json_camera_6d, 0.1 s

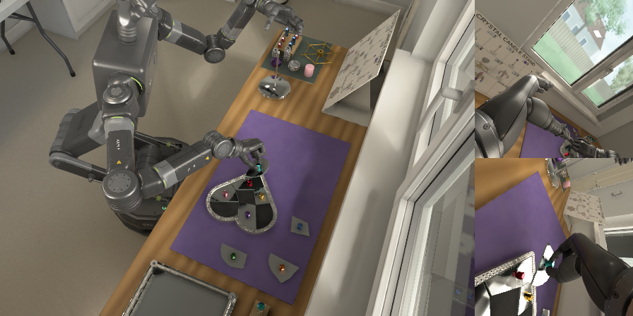R 71 19 1323, 47 69 55, 49 -72 49, 5, tips 15 32 124, 16 57 126, 7 45 63, -10 43 56, -22 42 51. L 163 -465 1370, -5 85 -52, -100 -2 7, 96, tips 15 12 123, 21 -106 124, 4 -106 125, -13 -107 122, -28 -104 102. Base. Camera 1193, 1 -57 -82
{"right": {"position": [0.071, 0.019, 1.323], "rotation": [-0.733, -0.035, 0.679, 0.489, -0.722, 0.490], "gripper": 0.005, "thumb": [0.015, 0.032, 0.124], "index": [0.016, 0.057, 0.126], "middle": [0.007, 0.045, 0.063], "ring": [-0.010, 0.043, 0.056], "little": [-0.022, 0.042, 0.051]}, "left": {"position": [0.163, -0.465, 1.370], "rotation": [-0.047, -0.525, -0.850, -0.998, -0.018, 0.066], "gripper": 0.096, "thumb": [0.015, 0.012, 0.123], "index": [0.021, -0.106, 0.124], "middle": [0.004, -0.106, 0.125], "ring": [-0.013, -0.107, 0.122], "little": [-0.028, -0.104, 0.102]}, "base": [0.000, 0.000, 0.000]}

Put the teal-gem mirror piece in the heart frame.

{"right": {"position": [0.049, 0.040, 1.309], "rotation": [-0.615, -0.156, 0.773, 0.667, -0.626, 0.405], "gripper": 0.000, "thumb": [0.016, 0.046, 0.120], "index": [0.018, 0.042, 0.120], "middle": [0.007, 0.045, 0.064], "ring": [-0.010, 0.043, 0.056], "little": [-0.022, 0.042, 0.051]}, "left": {"position": [0.164, -0.465, 1.370], "rotation": [-0.047, -0.525, -0.850, -0.998, -0.017, 0.066], "gripper": 0.096, "thumb": [0.015, 0.012, 0.123], "index": [0.021, -0.106, 0.124], "middle": [0.004, -0.106, 0.125], "ring": [-0.013, -0.107, 0.122], "little": [-0.028, -0.104, 0.102]}, "base": [0.000, 0.000, 0.000]}
